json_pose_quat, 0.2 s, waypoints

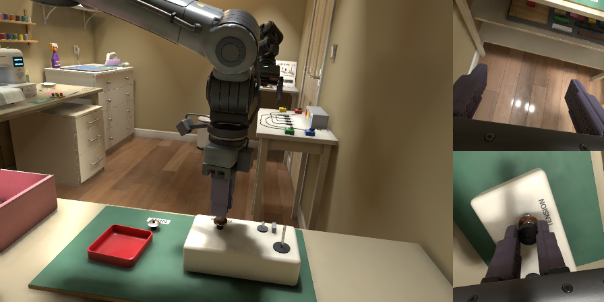R 396 -519 913, 0 0 -100, 20 98 0, 23. L 455 4 1034, 1 -69 -72, -100 -5 3, 94. Base. Camera 441 -1014 1190, -9 94 -33, 99 12 7
{"right": {"position": [0.396, -0.519, 0.913], "rotation": [0.001, -0.100, -0.995, 0.001], "gripper": 0.023}, "left": {"position": [0.455, 0.004, 1.034], "rotation": [0.267, 0.676, -0.635, 0.262], "gripper": 0.094}, "base": [0.000, 0.000, 0.000]}

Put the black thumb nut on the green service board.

{"right": {"position": [0.395, -0.519, 0.913], "rotation": [0.001, 0.139, -0.990, 0.001], "gripper": 0.020}}
